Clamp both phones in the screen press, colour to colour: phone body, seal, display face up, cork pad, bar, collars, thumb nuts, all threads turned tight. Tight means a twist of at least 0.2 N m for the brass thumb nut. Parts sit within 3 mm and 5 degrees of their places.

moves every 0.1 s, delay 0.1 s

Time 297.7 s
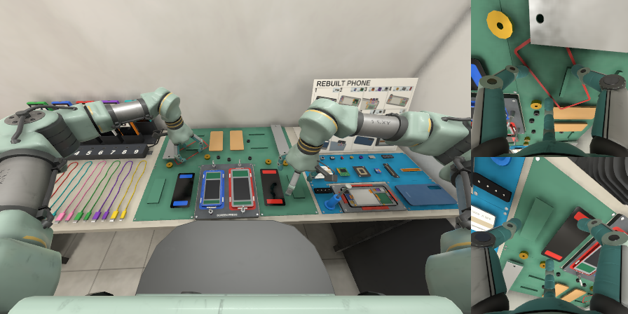C548 R548612326500600500400500497099t500442647i550529646m450529647e614552303 L449624370510599506438501578076t500548647i538476647m461476647e397555313 E500548

L517497512502500498500
L516496511
L514494510
L511492508
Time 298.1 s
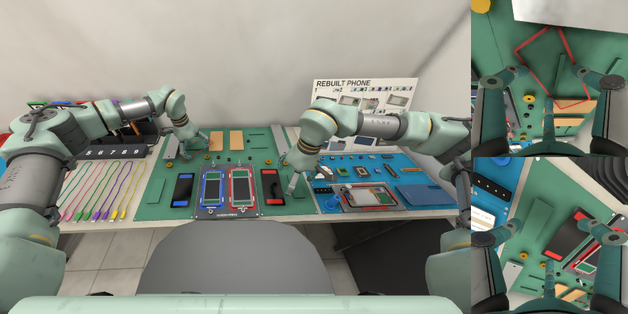C548 R548612326500600500400500497099t500442647i550529647m450529647e614552303 L454623374512599508438501578076t500548647i538476647m461476647e402555315 E500548

L508487504
L504485501
L502487499
hold
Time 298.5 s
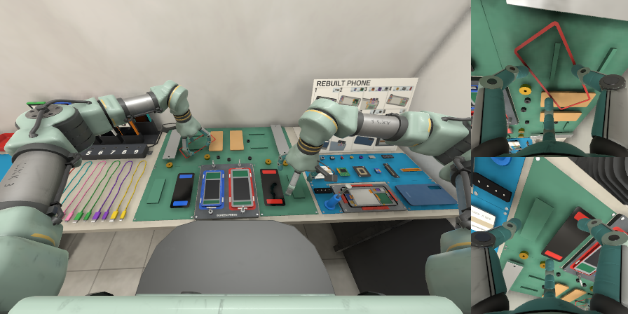C548 R548612326500600500400500497099t500442647i550529646m450529647e614552303 L456619375512599508438501578076t500548647i538476647m461476647e404553316 E500548

L500496499
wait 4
L499499499
hold
hold
L502492496499499500500
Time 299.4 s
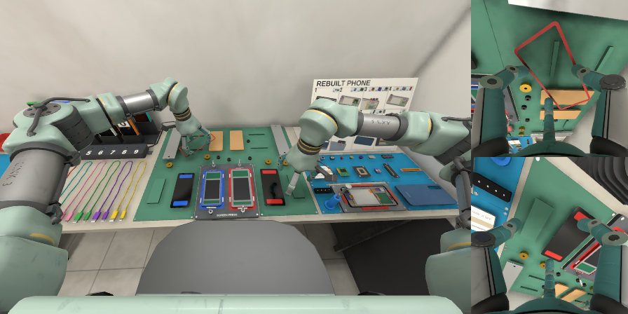C548 R548612326500600500400500497099t500442647i550529647m450529647e614552303 L456618375512599508438501579076t500548647i538476647m461476647e404553316 E500548

L506484492499496500500
L516474483497491501500
L525469474496485502500
L535473465495481502500
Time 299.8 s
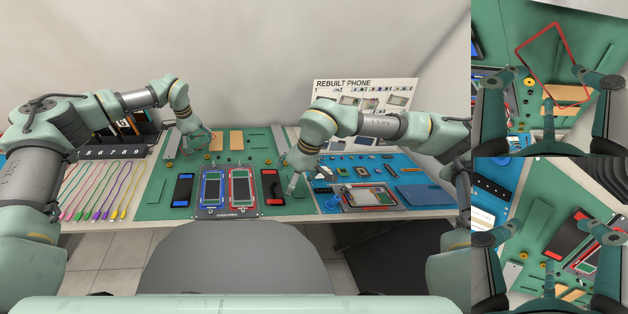C548 R548612326500600500400500497099t500442647i550529646m450529647e614552303 L460613371511599506432502573073t500546646i538477647m462477647e405549316 E500548

L541482459494478502500t500495500i497503500m503503500
L545491455494478502500t500495500i497503499m504502499
L546496454494477503500t500500501i501500500m499500500
L536497463495482502500t500502500m498499500
